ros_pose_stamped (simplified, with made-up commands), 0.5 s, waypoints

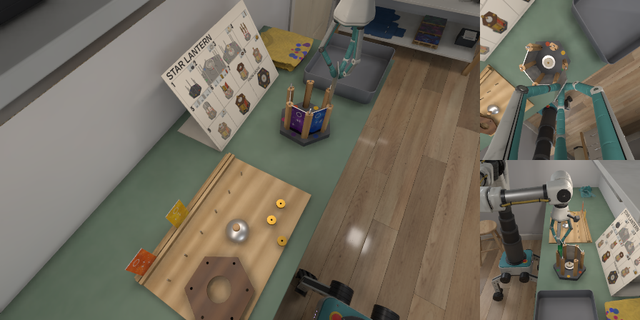R 404 -529 221, -2 5 -100, -94 -33 0, 0, tips 0 -4 199, 5 4 198, -3 4 199. Base. Camera 312 67 706, 33 -41 -85, -86 -51 -8
pose: {position: {x: 0.4041, y: -0.5291, z: 0.2210}, orientation: {x: -0.816, y: 0.577, z: 0.023, w: 0.016}}
gripper: {position: 0.0000}
thumb: {thumb_x: 0.0000, thumb_y: -0.0044, thumb_z: 0.1986}
index: {index_x: 0.0045, index_y: 0.0043, index_z: 0.1981}
middle: {middle_x: -0.0027, middle_y: 0.0045, middle_z: 0.1989}
base: {forward: 0.0000, left: 0.0000, turn_left: 0.000}

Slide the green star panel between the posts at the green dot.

pose: {position: {x: 0.4041, y: -0.5291, z: 0.1810}, orientation: {x: -0.816, y: 0.577, z: 0.023, w: 0.016}}
gripper: {position: 0.0432}
thumb: {thumb_x: 0.0000, thumb_y: 0.0225, thumb_z: 0.1858}
index: {index_x: -0.0261, index_y: -0.0148, index_z: 0.1801}
middle: {middle_x: 0.0272, middle_y: -0.0163, middle_z: 0.1796}
base: {forward: 0.0000, left: 0.0004, turn_left: 0.000}
